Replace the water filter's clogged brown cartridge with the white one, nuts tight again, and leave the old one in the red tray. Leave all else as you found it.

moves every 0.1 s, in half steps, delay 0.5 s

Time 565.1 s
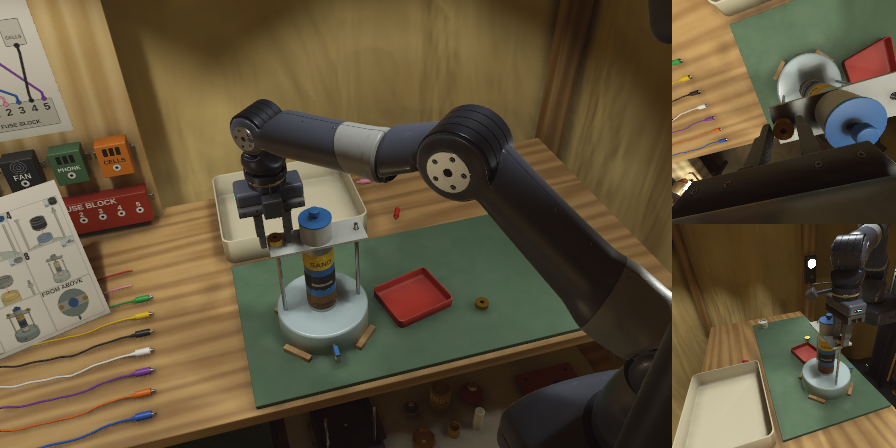C540 R463677453500600500599500515034e535604409

R503498497500608500500
R503498497500608500500
R503498501500610500500
R502498499500602500500
R504500499500564500500
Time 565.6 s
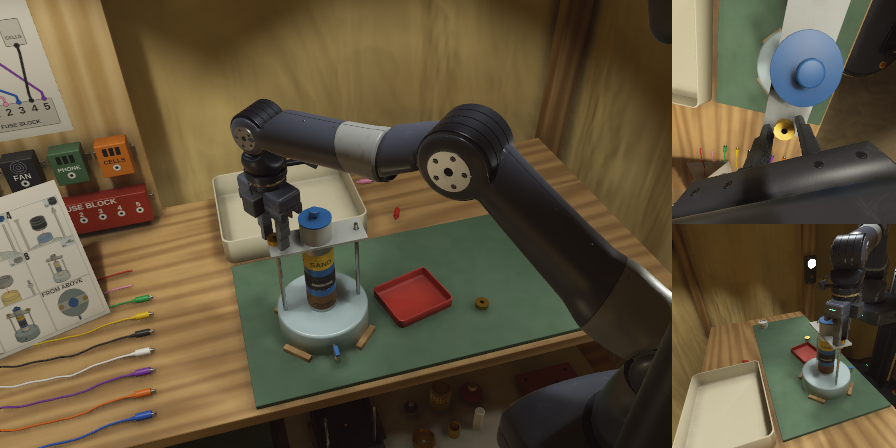C540 R463677453500600500563500422034e535603409

hold
hold
hold
R502496499500454500487
R502496499500408500500
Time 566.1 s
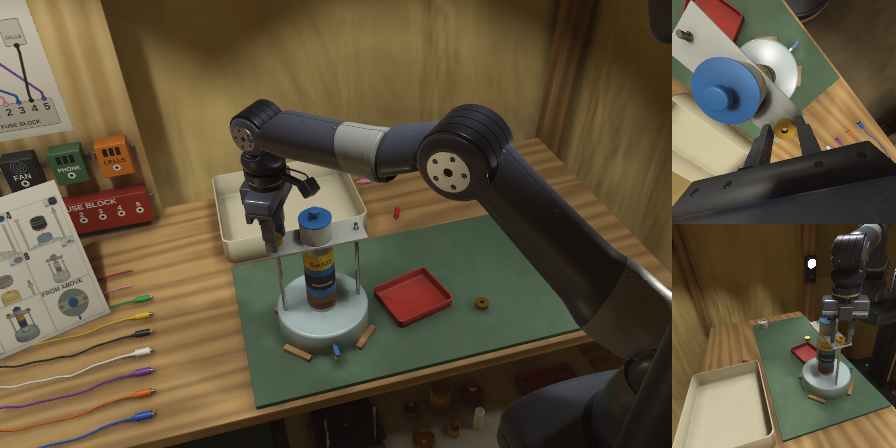C540 R463677453500600500477500403034e535603409

R501498497500392500500
R502498499500390500500
R502498499500390500500
R502498499500390500500
R502498499500390500500
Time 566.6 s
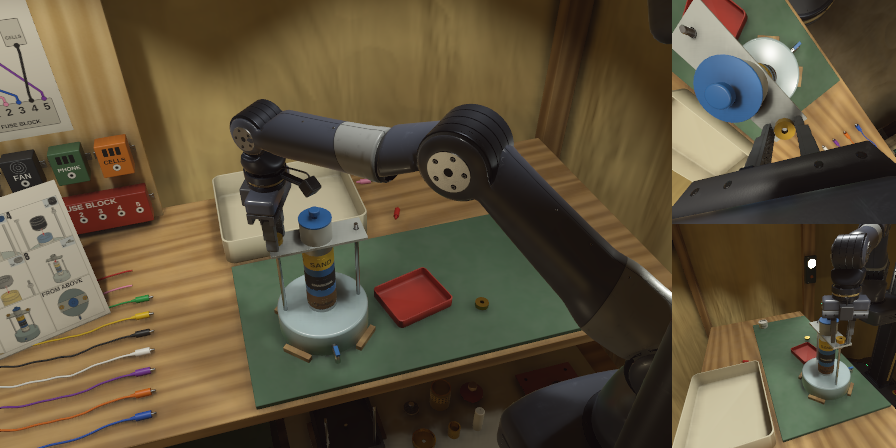C540 R463677453500600500491500400028e535603409

R504498499500390500500
R504498499500390500500
R504498499500390500500
R504498499500392500500
R504498499500390500500
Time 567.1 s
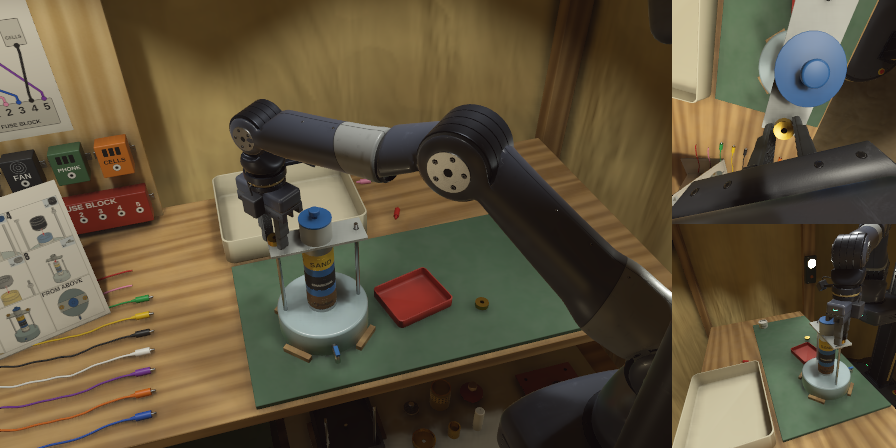C540 R463677453500600500574500433027e535603409

R504498499500390500500
R504498499500392500500
R504498499500390500500
R504498499500390500500
R504498499500390500500
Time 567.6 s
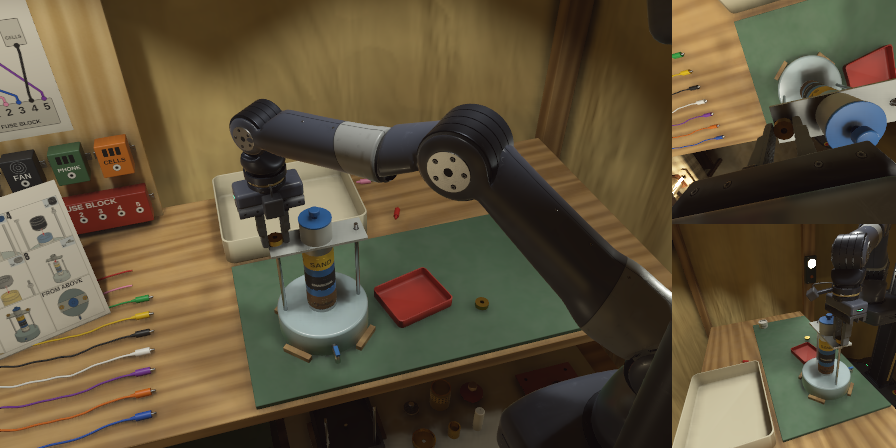C540 R463677453500600500591500541027e535603409

R504498499500390500500
R504498499500392500500
R504498499500392500500
R504498501502390499500
R504498501502388499500
